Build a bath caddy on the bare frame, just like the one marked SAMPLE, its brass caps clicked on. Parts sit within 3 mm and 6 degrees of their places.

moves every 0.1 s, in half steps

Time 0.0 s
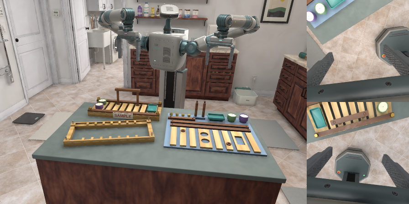C524 R465583602500600500413500549128e419528673 L606588592500600500413500549128e668529649

R500498504 L500498504
B503500499
B510498496
B520497493
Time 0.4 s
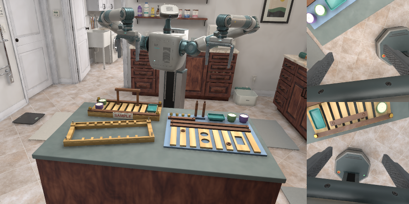C524 R463582601499600500413500549128e418528672 L604588590500600500413500549128e667529647

B530495490
B539494486
B547492483
B552491482
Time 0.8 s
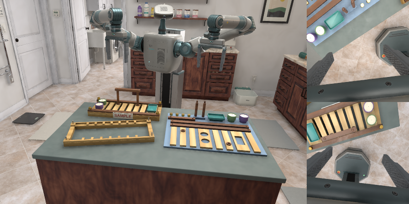C524 R446583590500600500415500553128e406528664 L586588573500600500415500553128e653529630

B556490481
B558490479
B558491479
B556491480
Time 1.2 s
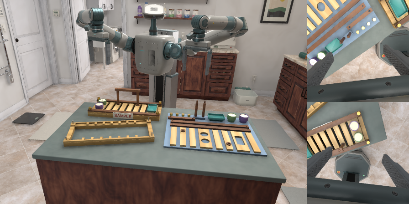C524 R421583577500600500419500558128e386528654 L560588551500600500419500558128e632529604

B552491481
B547492483
B540494486
R502496506 B532495489
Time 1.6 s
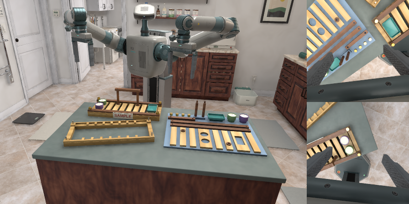C524 R402583567500600500421500562128e369528646 L540588535500600500421500562128e613529584

B522496492
B512498495
L502496506
hold
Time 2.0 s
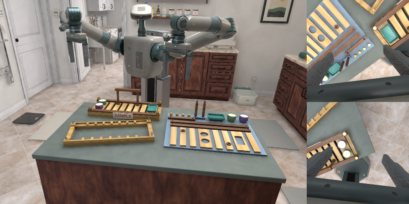C524 R397583566500600500422500563128e364528643 L535588532500600500422500563128e606530578

hold
hold
hold
hold
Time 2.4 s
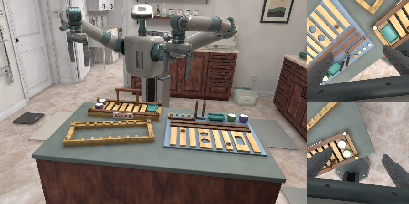C524 R397583565500600500422500563128e364528643 L535588532500600500422500563128e606529578

hold
hold
E502501
E517505
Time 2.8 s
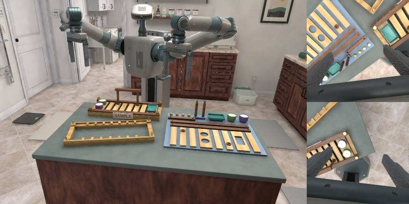C524 R398583566500600500422500563128e364528643 L535588532500600500422500563128e606529578

R498500502 E539512
E556518
E555518
hold
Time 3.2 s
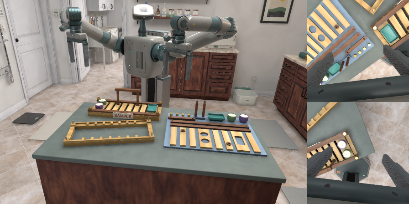C524 R397583565500600500422500563128e364528643 L535588532500600500422500563128e606529578

hold
hold
hold
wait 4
L502498500
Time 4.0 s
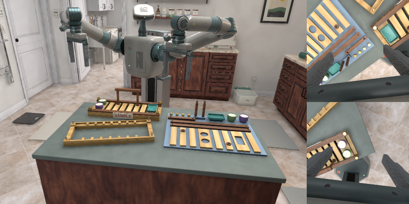C524 R397583565500600500422500563128e364528643 L535588532500600500422500563128e606529578

L507496495498498502500
L513496486498496502500
L521494476495494503500
L531494468495492505500
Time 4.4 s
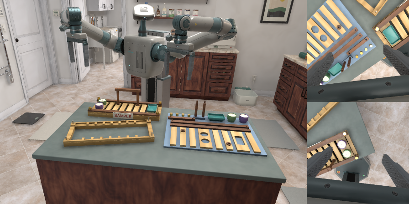C524 R397583565500600500422500563128e364528643 L537588529499600499421500561128e607531578

L541494460495488505500
L551494453492486507500
L560496447492484507500
L568498441492484507500
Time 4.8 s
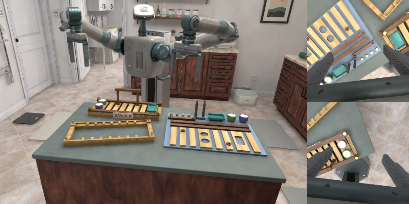C524 R397583565500600500422500563128e364528643 L544587522495600496417498556128e611535580

L577502436492482507500e523542505
L585506434492482507500e524548503
L591514435493480505500e524556501
L599520435493478505500e521556498
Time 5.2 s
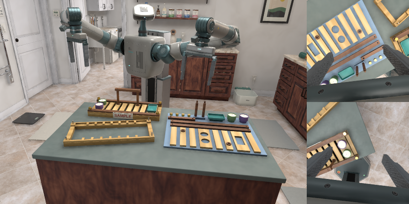C524 R397583565500600500422500563128e364528643 L557588511491599492412496548128e615543581

L603526436495478503500e519560496
L605534438495478503500e516562491
L606540442498480502500e513564488
L603548446500480500500e508564483
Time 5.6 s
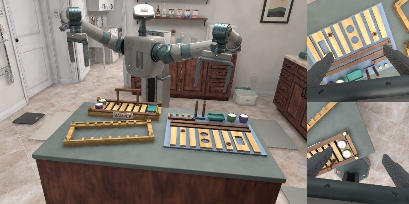C524 R398583565500600500422500563128e364528643 L575595500489599489407494536128e618552581

L602552450502480500500e504564480
L597556455502482498500e501562478
L593558458503482496500e496558473
L585560465505484495500e492554472
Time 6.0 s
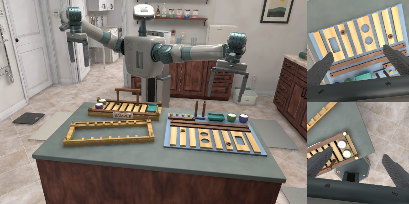C524 R398583565500600500422500563128e364528643 L589603493490599489404493527128e619562578

L580558470505486495500e490552469
L573556472508486493500e485546466
L566552475508488493500e484542470
L559550480508490493500e482536468
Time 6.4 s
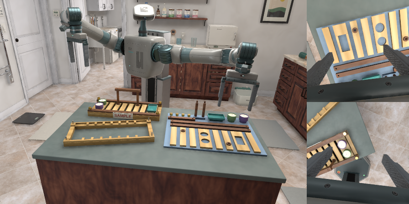C524 R398583565500600500422500563128e364528643 L601612487492599492402494519128e617569574

L552544484508492493500e482532470
L548538487506492491500e483524472
L541532490506492491500e483522472
L536526493506494493500e483516474
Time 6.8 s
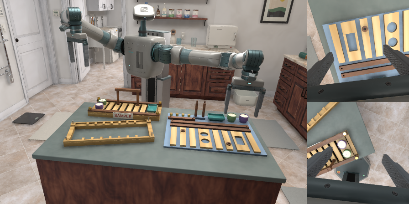C524 R397583565500600500422500563128e364528643 L610620484497600497401497514128e615573570

L529520496505494495500e485514474
L525516497505496495500
L519512498
L515508499503498496500
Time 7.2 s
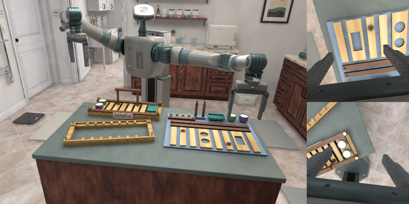C524 R397583565500600500422500563128e364528643 L613623483499600499401499512128e613575567

hold
L504500503
hold
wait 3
L499494506
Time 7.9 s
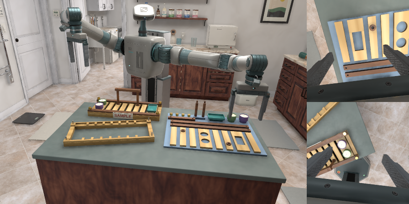C524 R397583565500600500422500563128e364528643 L615623483500600500401500512128e613575566

hold
hold
hold
hold
L499512504500500500479
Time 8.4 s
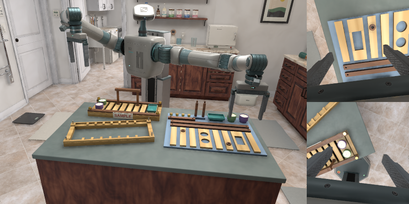C524 R397583565500600500422500563128e364528643 L614623484500600500401500512128e613575567

L499532504500500500460
L499566504500500498470
L500596502500500500477
L500612502
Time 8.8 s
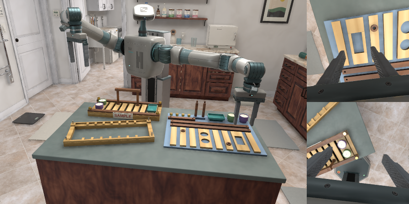C524 R397583565500600500422500563128e364528643 L614634484500600501401500512065e614575568

L501614504
L501594504
L501572504
L499542504498500500500
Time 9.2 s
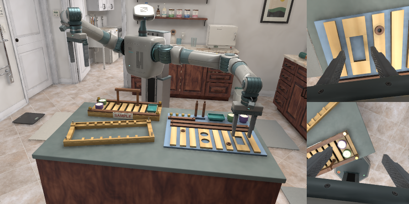C524 R398583565500600500422500563128e364528643 L615649484500600501401500512065e614576569

hold
hold
hold
hold
L500506502
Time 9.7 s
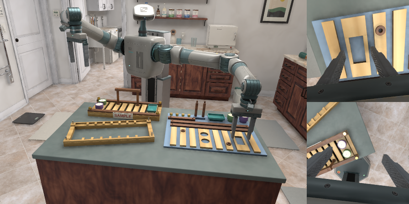C524 R397583565500600500422500563128e364528643 L614651484500600500401500512065e615576569

L500516502
L500522502
L499524504
L499518504
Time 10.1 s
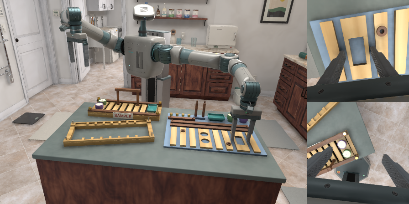C524 R397583565500600500422500563128e364528643 L614654484500600500401500512065e614576569

L499512504
hold
hold
hold
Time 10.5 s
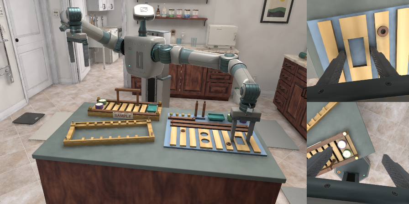C524 R397583565500600500422500563128e364528643 L614656484500600500401500512065e614576569

L500496502500500500481
hold
hold
hold
L497494504
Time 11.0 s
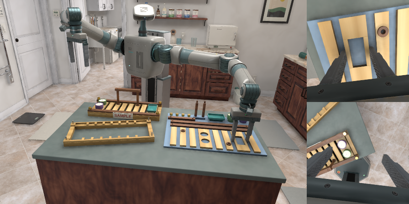C524 R397583565500600500422500563128e364528643 L614656484500600500401500512057e614576568

L493476503
L483458505
L452440504500498500500e502504500
L417434507500496500500
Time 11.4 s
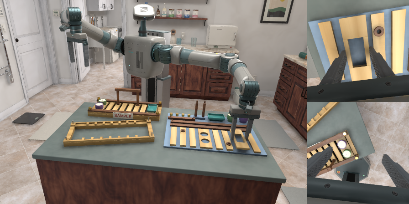C524 R398583565500600500422500563128e364528643 L613653484500600500401500512057e615576569

L386438507500496500500
L367448509500494500500
L357460509
L353468510500496500500
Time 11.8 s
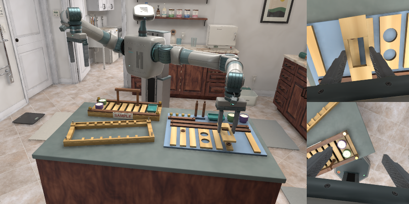C524 R397583565500600500422500563128e364528643 L593643485501600500400501509057e614577568

L350474512502496502500
L349478511502494502500
L349482511
L349484511500494502500
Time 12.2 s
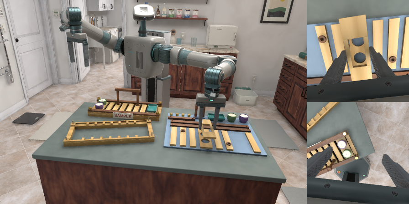C524 R397583565500600500422500563128e364528643 L569640486500600500400500506057e608578561

L349486511
L349488511500494500500
L349490509e428508432
L349492509500496500500e422506433
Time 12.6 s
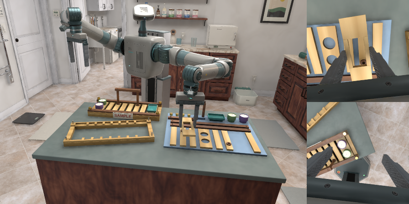C524 R397583565500600500422500563128e364528643 L545638487500600500400500503057e599580552

L349492509500496502500e418504434
L349494511500494502500e411506435
L347494511e403506435
L347496511500496500500
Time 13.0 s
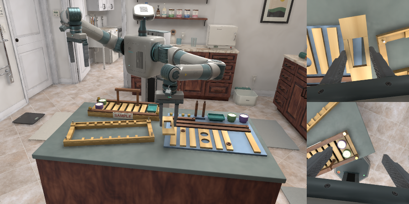C524 R397583565500600500422500563128e364528643 L521638488500600500400500500057e586580542

L347498511500496500500
L349500511500494500500
L349500511
L349500511500494502500
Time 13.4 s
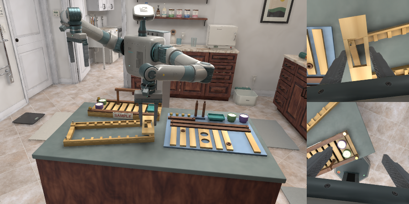C524 R397583565500600500422500563128e364528643 L496638489501600501400501497057e568581533

L349502511498496502500
L349504509496494501500e372502465
L349504509
L349504511496494501500
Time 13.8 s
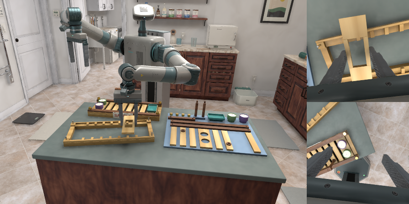C524 R397583565500600500422500563128e364528643 L475639490500600500400500495057e549582527

L349506511
L349508511496494501500
L349508509
L349510511494496501500e352500506
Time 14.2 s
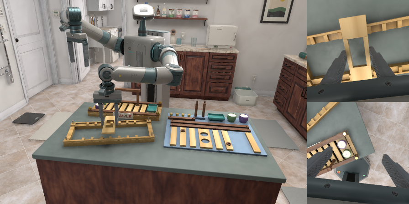C524 R397583565500600500422500563128e364528643 L451640491500600499400500492057e526583525

L349514511494496501500e348500515
L351516510494494501500e342502524
L357520509e344506533
L371524510496496501500e355504537
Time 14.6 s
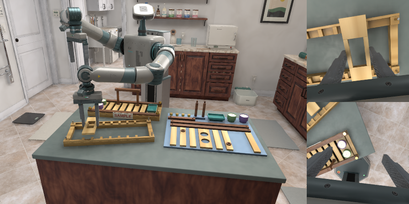C524 R397583565500600500422500563128e364527643 L424643492501600497401501489057e502583528

L398528507
L427524505498498502500
L460518504
hold
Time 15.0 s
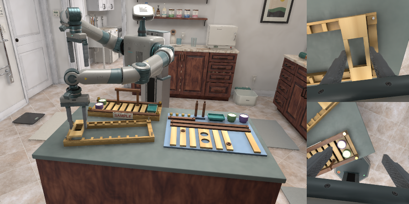C524 R397583566500600500422500563128e364528643 L410648493501600496401500488057e488584532

hold
hold
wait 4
L504498503
hold
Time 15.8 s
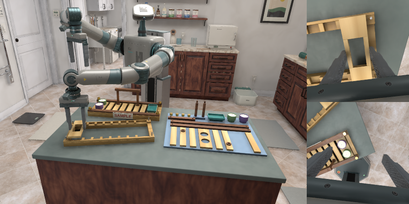C524 R397583565500600500422500563128e364528643 L410649493500600496401500488057e487584533

hold
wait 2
L501498504
L503500505
L503504505
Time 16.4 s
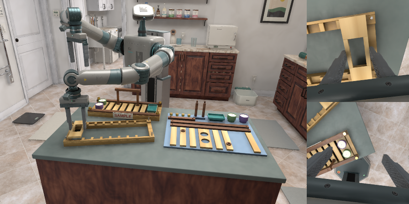C524 R397583565500600500422500563128e364528643 L410649493500600496401500488057e487584533

L501508504
L501510506
L500508508
L500508508502500500500
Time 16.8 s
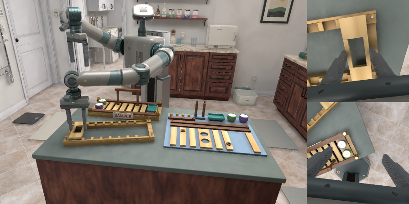C524 R397583565500600500422500563128e364528643 L410651494501600496401500488057e488585532

L501508506504500501500
L501510504506500501500
L502512502506500501500
L502512502
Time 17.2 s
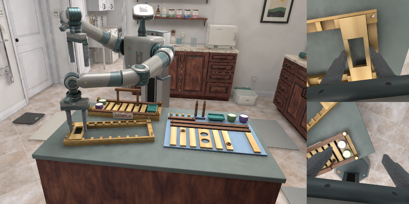C524 R397583565500600500422500563128e364528643 L410653494500600499401500488057e487587533

hold
hold
L502498502500500500500
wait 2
L502498502500500500510
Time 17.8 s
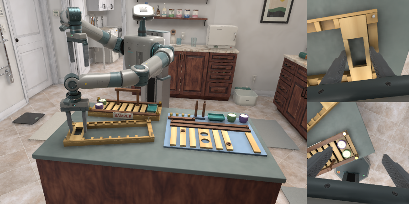C524 R397583566500600500422500563128e364528643 L410653494500600500401500488057e487587533

L502498502500500500505
hold
L499490504
L501480504
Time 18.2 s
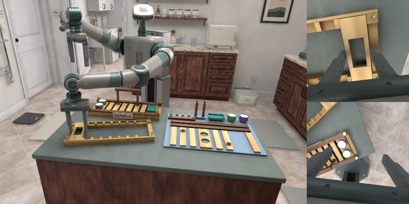C524 R397583565500600500422500563128e364528643 L410653494500600500401500488062e486587533

L505464503
L518450504
L553446503500502500500
L590450500500504500487
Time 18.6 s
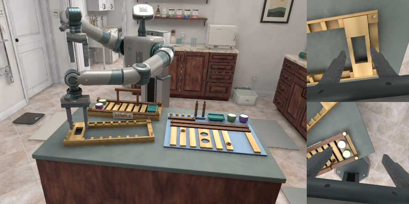C524 R397583566500600500422500563128e364528643 L412647494500600500401500488062e490584532

L624460501500506500500e626492463
L643472501500508500488e644496467
L653480503500508498500e647494473
L655486504502508498500
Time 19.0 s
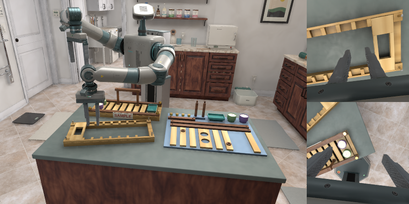C524 R398583565500600500422500563128e364527643 L430642494499600499400499491037e512583526

L655490504502510498500
L655492502502510498500
L656494504502510498500
L656496504502508498500
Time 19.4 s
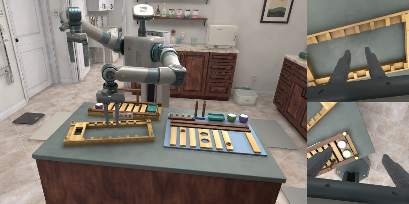C524 R397583565500600500422500563128e364528643 L457641494500600499400500497037e536583525

L655500504500508500500
L655502504500508500500
L655504504500508498500e628492535
L653504503502508498500
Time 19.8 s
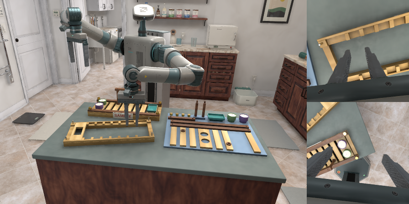C524 R398583565500600500422500563128e364528643 L479641493499600499400499501037e559584530

L653508503502510498500
L653510503
L653514503500510500500
L651518503500508500500
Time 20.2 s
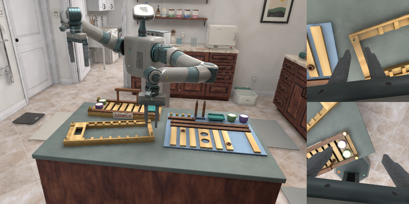C524 R397583565500600500422500563128e364528643 L503643493500600500400500506037e579583538

L642522503500508500500
L630528503500508498500
L602532503
L571532503
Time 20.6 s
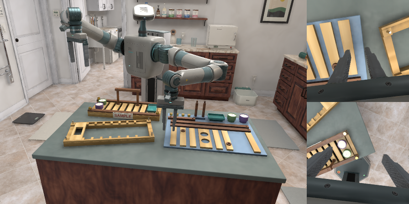C524 R398583565500600500422500563128e364528643 L528648493500600500401500511037e594582548

L538524502
hold
hold
hold
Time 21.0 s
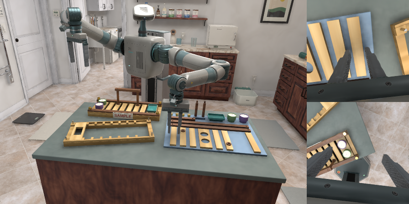C524 R397583565500600500422500563128e364528643 L532651493500600500401500511037e596582550

hold
L502506502
L502516502
L502524502
L500524502
